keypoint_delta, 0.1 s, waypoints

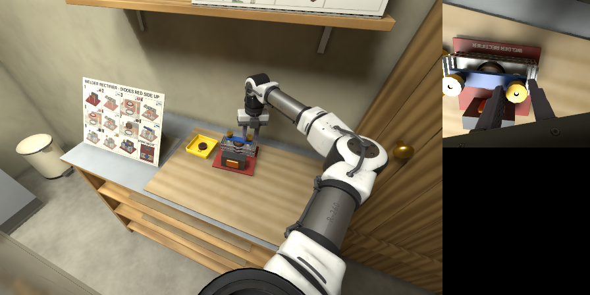R 117 506 582, -1 100 0, 100 1 5, 34. Base. Head 23 44. Camera 1456, 0 70 72, 100 0 0

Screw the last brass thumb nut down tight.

R501500500534501499465500501 B500500500 E500500
